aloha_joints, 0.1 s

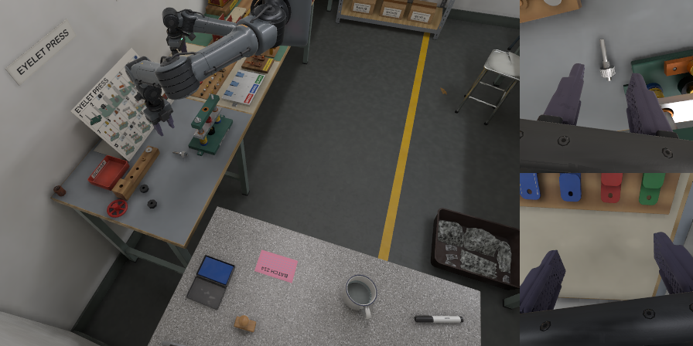R joints 18 -7 -7 92 -13 -111 21, 516 -138 935, 0 0 -100, 0 100 0, 94. L joints 95 55 -118 102 -66 -2 -81, 455 343 956, 0 0 -100, -59 -81 0, 46. Torso joints 512. Base. Camera -63 1172 1919, 9 -55 -83, -99 -12 -4
[1.658, 0.965, -2.059, 1.774, -1.154, -0.031, -1.414, 0.49, 0.319, -0.126, -0.118, 1.598, -0.230, -1.939, 0.367, 1.00, 0.512, 0.000, 0.000, 0.000]

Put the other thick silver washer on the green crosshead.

[1.604, 0.866, -2.091, 1.554, -1.078, 0.032, -1.418, 0.49, 0.318, -0.126, -0.117, 1.597, -0.230, -1.937, 0.367, 1.00, 0.513, 0.000, 0.000, 0.000]
